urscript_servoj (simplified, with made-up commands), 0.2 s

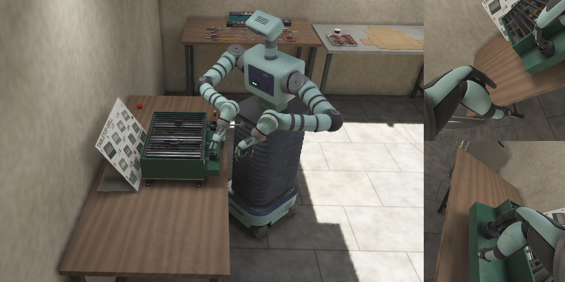R joints 87 7 -66 73 69 -97 101, 534 150 136, 0 1 -100, 98 18 0, 49, tips 13 9 105, 18 70 106, 3 70 105. L joints 54 81 -36 103 100 -72 36, 548 332 211, 0 0 -100, -94 34 0, 31, tips 13 -9 105, 12 -69 106, 5 -36 62. Torso joints 221. Base. Camera 1423 1152 1176, -52 -61 -59, -77 64 1
right: servoj([1.5255, 0.1265, -1.1525, 1.2757, 1.1956, -1.6961, 1.7659])
right: rq_move(102)
right: set_thumb([0.013, 0.009, 0.105])
right: set_index([0.018, 0.070, 0.106])
right: set_middle([0.003, 0.070, 0.105])
left: servoj([0.9454, 1.4190, -0.6207, 1.8041, 1.7444, -1.2565, 0.6306])
left: rq_move(157)
left: set_thumb([0.013, -0.009, 0.105])
left: set_index([0.012, -0.069, 0.106])
left: set_middle([0.005, -0.036, 0.062])
set_torso([0.221])
set_base([0.000, 0.000, 0.0000])

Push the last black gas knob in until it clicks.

right: servoj([1.5076, 0.1132, -1.1668, 1.2497, 1.1722, -1.6642, 1.7511])
right: rq_move(103)
right: set_thumb([0.013, 0.008, 0.105])
right: set_index([0.018, 0.070, 0.105])
right: set_middle([0.003, 0.070, 0.106])
left: servoj([0.9478, 1.4119, -0.6229, 1.7928, 1.7453, -1.2582, 0.6238])
set_base([0.000, 0.000, 0.0002])
